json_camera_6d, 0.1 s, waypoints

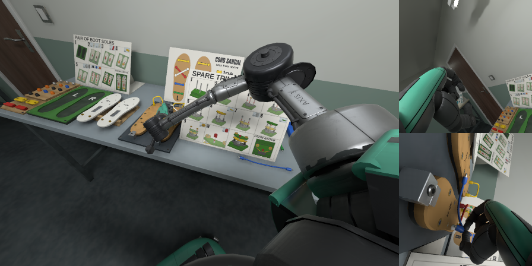R -111 -70 621, 53 -6 84, -73 -55 42, 0, tips 15 37 107, 19 52 109, 6 45 62, -10 44 55, -22 42 51. L -405 -225 9, -42 0 91, 28 95 13, 15, tips 17 -25 107, 17 -68 108, 7 -43 75, -10 -40 66, -21 -39 60. Base. Head -30 38. Camera 455, 6 -72 -70
{"right": {"position": [-0.111, -0.070, 0.621], "rotation": [-0.433, 0.836, 0.338, -0.726, -0.545, 0.419], "gripper": 0.000, "thumb": [0.015, 0.037, 0.107], "index": [0.019, 0.052, 0.109], "middle": [0.006, 0.045, 0.062], "ring": [-0.010, 0.044, 0.055], "little": [-0.022, 0.042, 0.051]}, "left": {"position": [-0.405, -0.225, 0.009], "rotation": [0.861, -0.314, 0.400, 0.284, 0.949, 0.134], "gripper": 0.015, "thumb": [0.017, -0.025, 0.107], "index": [0.017, -0.068, 0.108], "middle": [0.007, -0.043, 0.075], "ring": [-0.010, -0.040, 0.066], "little": [-0.021, -0.039, 0.060]}, "base": [0.000, 0.000, 0.000], "head": [-0.531, 0.669]}

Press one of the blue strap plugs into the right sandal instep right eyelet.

{"right": {"position": [-0.113, -0.065, 0.623], "rotation": [-0.334, 0.853, 0.401, -0.752, -0.497, 0.432], "gripper": 0.000, "thumb": [0.019, 0.047, 0.101], "index": [0.021, 0.043, 0.102], "middle": [0.006, 0.045, 0.062], "ring": [-0.011, 0.043, 0.055], "little": [-0.021, 0.042, 0.051]}, "left": {"position": [-0.405, -0.225, 0.009], "rotation": [0.862, -0.308, 0.403, 0.278, 0.952, 0.132], "gripper": 0.015, "thumb": [0.017, -0.025, 0.107], "index": [0.017, -0.068, 0.108], "middle": [0.007, -0.043, 0.075], "ring": [-0.010, -0.040, 0.066], "little": [-0.021, -0.039, 0.060]}, "base": [0.000, 0.000, 0.000], "head": [-0.527, 0.664]}
